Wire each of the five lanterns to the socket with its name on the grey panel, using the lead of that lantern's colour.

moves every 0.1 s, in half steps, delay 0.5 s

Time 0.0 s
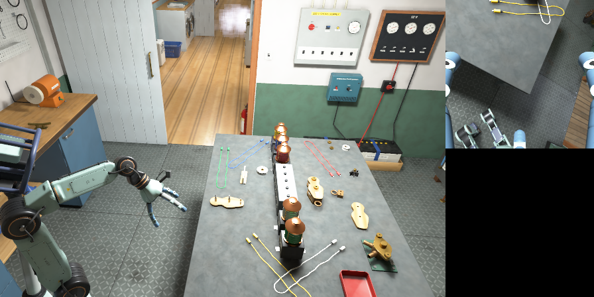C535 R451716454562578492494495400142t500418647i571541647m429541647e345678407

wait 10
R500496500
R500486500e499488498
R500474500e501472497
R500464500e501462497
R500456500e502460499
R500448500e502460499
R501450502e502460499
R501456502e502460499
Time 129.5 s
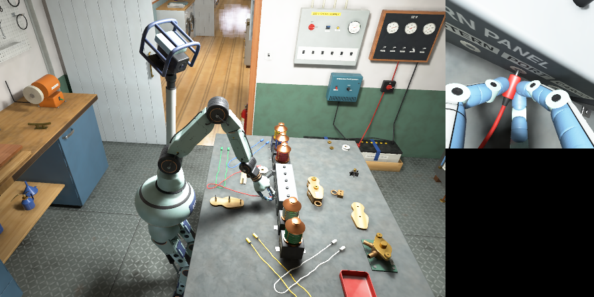C535 R568787548556582489488494401006t500477645i506500647m496502647e496659555

hold
hold
R508500498
R513500498
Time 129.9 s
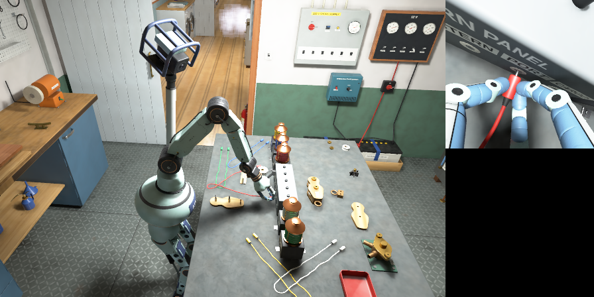C535 R568787548556582489488494401006t500478645i505500647m496502647e496659555

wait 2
R504500500
R500500500
hold
R500500500
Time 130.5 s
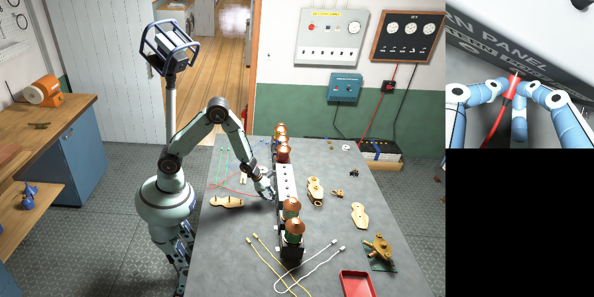C535 R569787548555582489488494401005t500478645i505500647m496502647e496659555

Rt500517492i473487479m526486479
Rt500516493i475488481m525487481
Rt500513495i478490484m521488484
R504500500
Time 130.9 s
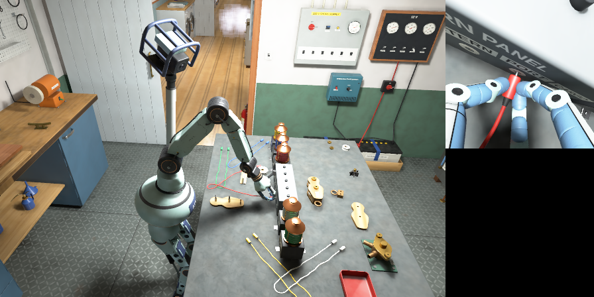C535 R569787548556582489488494401006t500477645i505500647m496502647e496659555

R508500498
R513500498t500514494i477489483m523488483
R514500497t500517492i475488480m526487479
R514502497t500519491i473487478m528485477
R515502499t500519491i472486476m529485475
Rm529484475
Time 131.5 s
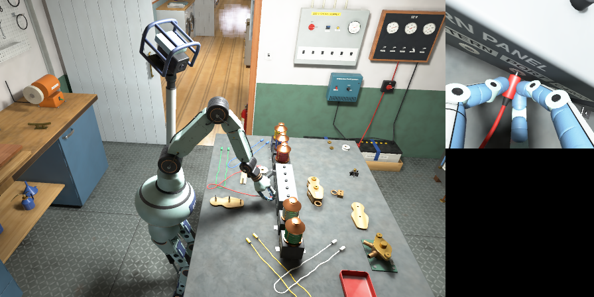C535 R569787548556582489488494401006t500477645i505500647m495502647e496659555

hold
R500504500
R494504501i472489478
R494506501
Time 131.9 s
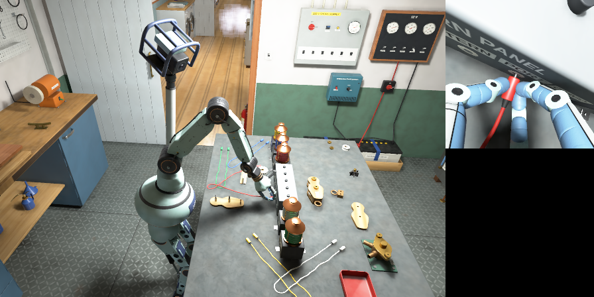C535 R570787548555583489488495401005t500478645i505500646m495502647e496659555

R494506501501500502500
R496506500m526486477
Rt500510495i473495481m523488481
Rt500507497i478497486m518491486
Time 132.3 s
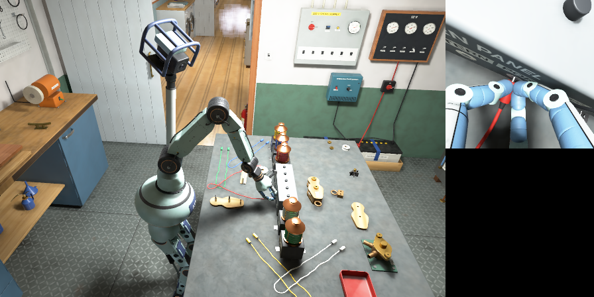C535 R571787548556582489488495401003t500482643i505496646m495501647e496659555

Rt500496504i498509502m498502501
hold
Rt500498503
Rt500502501
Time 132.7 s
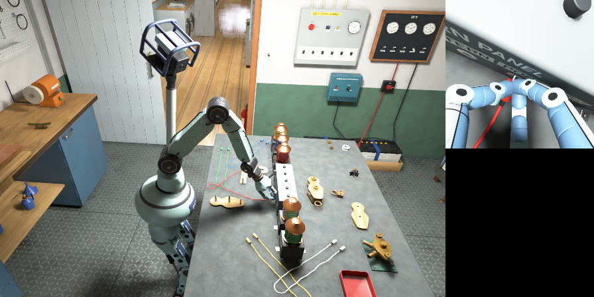C535 R570787548556582489487495401001t500484643i506493645m499500645e496659555

Rt500505500i498504500
Rt500505500
Rt500492500i504506500m497500499
Ri503506500
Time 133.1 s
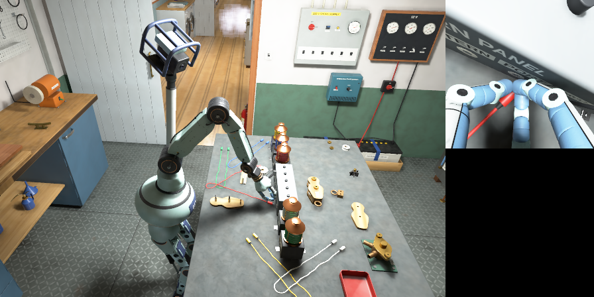C535 R570787548556582489488495401004t500482645i505496646m497505647e496659555

Rt500490500
Rt500490500i501502500
Rt500492500
hold
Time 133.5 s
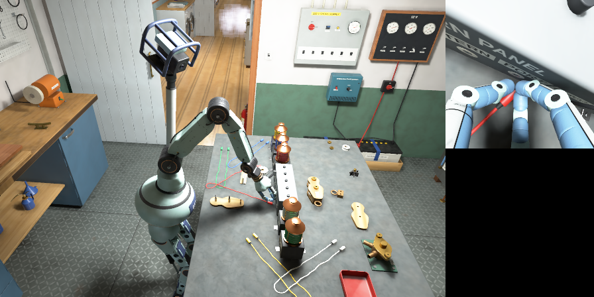C535 R570787548556582489488495401003t500485646i506500647m494505648e496659555

hold
hold
Ri501500500
hold
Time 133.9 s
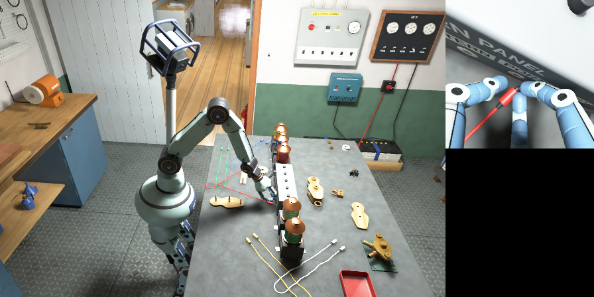C535 R570787548556582489488495401014t500474647i508505647m491505647e496659555

Ri502500500
hold
Ri503500500
R500500500500502500500
R495502498500508500500
R487504497500516500500i502501502
R486506498500526500500i500501501
R486508498498532501500i498500500
R486514498499538503500
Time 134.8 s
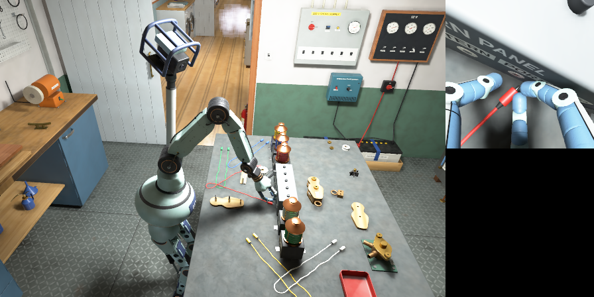C535 R570787548556582489488495401018t500468647i508505646m491505647e496659555

R487520500501540502500
R491524500500528500500
R496524500498514501500
R499522498498506501500
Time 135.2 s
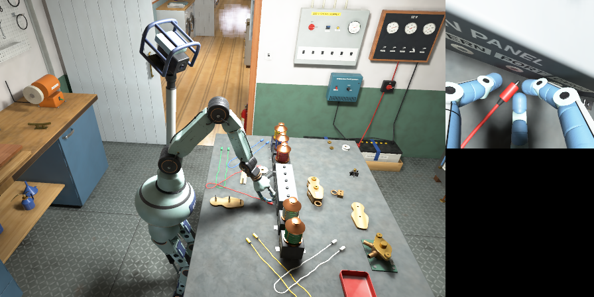C535 R568788547555582484479495402020t500468647i511505647m491505647e496659556

R500518500500502500500
R500512500
hold
Rm497501501
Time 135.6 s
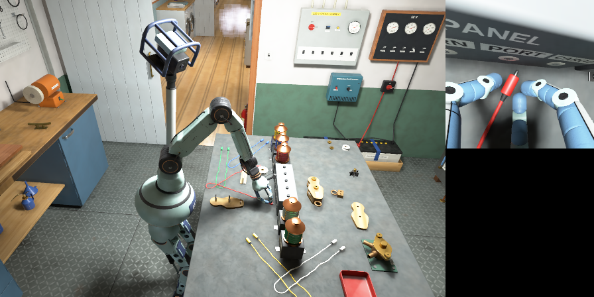C535 R565792547547583470452495412019t500468647i509505647m491505647e499662561

Rm496501501
Rt500504501i495498500m503498501
R500508500t500504500
R500510500t500505500i495497500
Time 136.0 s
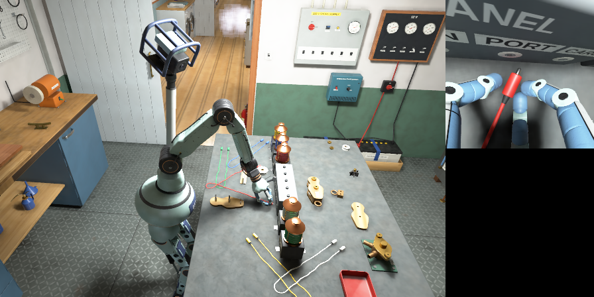C535 R565795546546583468450494414018t500468646i509505647m493505646e502665561

Rt500506500m502498500
R498512496
R498514496t500505500
R498516496t500506500
R498518496
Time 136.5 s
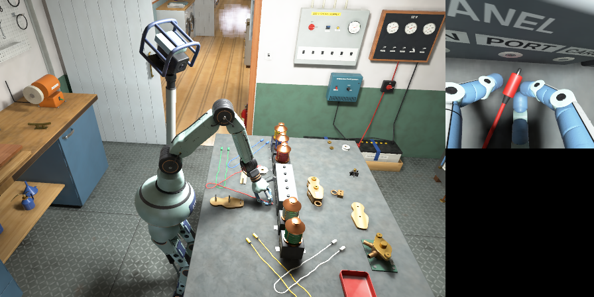C535 R565795547547582468450495414014t500470647i508504648m494504647e502665562

Rt500506500
Rt500506498i489495494m507495496
Rt500516493i476488483m520488485
Rt500525487i466482471m530482473
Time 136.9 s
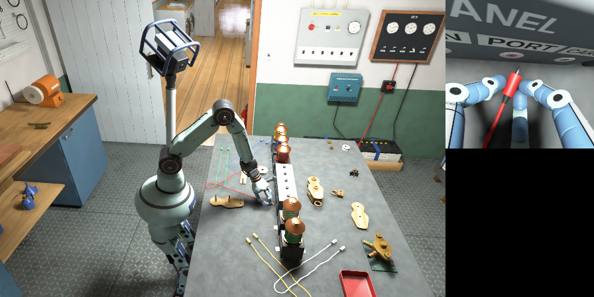C535 R565795547547582468450496414011t500473647i508503649m495503647e502665561

Rt500527485i464482467m532481469
R496514496t500525487i466483469m531482471
R489506496t500523488i467484471m529483473
R483496497t500522489i468485473m528484475
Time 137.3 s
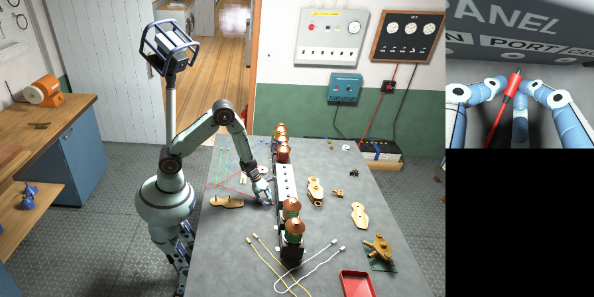C535 R565795547548582469450496413010t500475647i508503649m496503647e502665562

R482486500499494503500t500521490i469485474m527484476
R484480504498484501500t500518492i472487478m524486480
R487482500498474501500t500514495i477490484m519489486
R490488498500468500500
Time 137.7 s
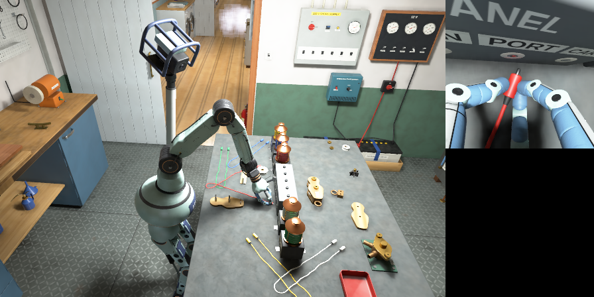C535 R565796547548582469450496413005t500478645i507501647m497502646e502665562

R493490499500464500500t500514494
R494490501499466498500
R494488501500474500500
R496484502500482500500t500514494i478490485m519489486
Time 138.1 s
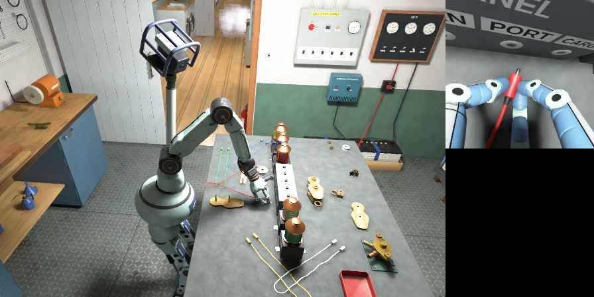C535 R562794547548583470453495412006t500478645i507501647m497502646e499662561

R504484504
R513490505502498499500
R513496503
hold
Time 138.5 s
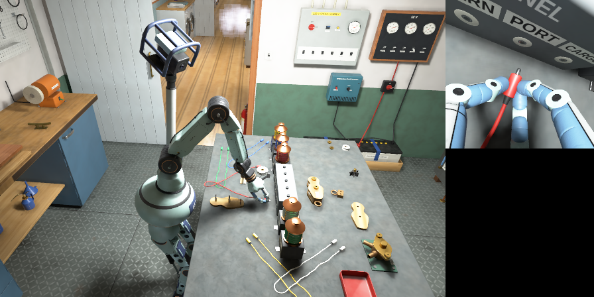C535 R560791547554582483478494403006t500477646i507501648m496502647e496659557

hold
hold
R509500500i477490484m519489485
R520500499499500498500
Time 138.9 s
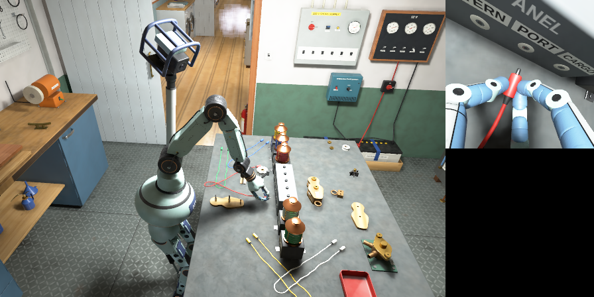C535 R561788548556582488486494401006t500477646i507501648m496502647e493657555

R521500498
R520500499
R515500499
R509500500
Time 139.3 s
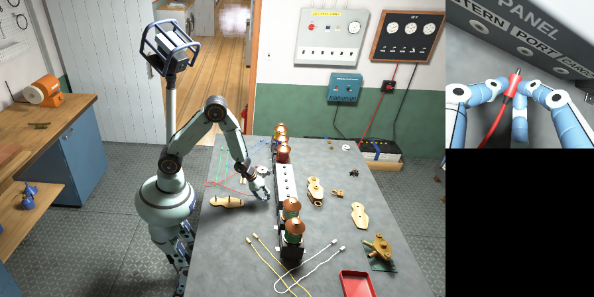C535 R562787548556582488486495401006t500477646i507501648m496502647e493657555

R509500500
R506500499
R504500498
Rt500517492i475489481m522487482
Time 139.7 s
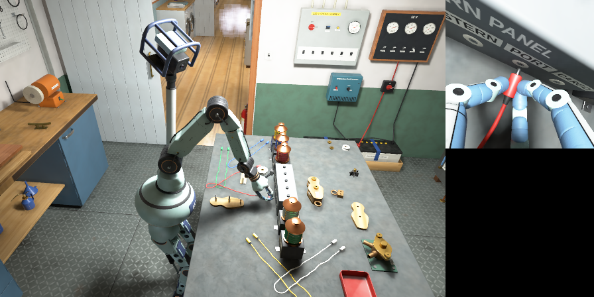C535 R566787548556582488486495401006t500477646i507501648m496502647e495658555

Rt500519491i472487479m524486480
Rt500521490i470486476m527485477
hold
hold
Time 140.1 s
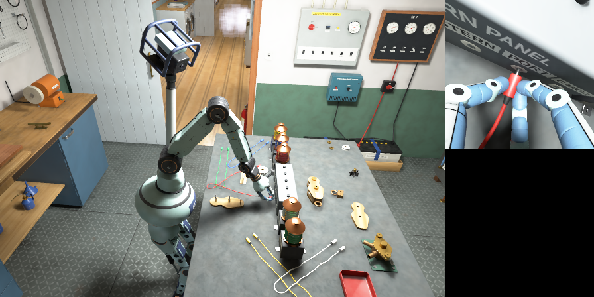C535 R568787548556582488486494401006t500477646i506501647m496502647e496659555

R504500500
R508500498
R511500499
R511500499501502497500
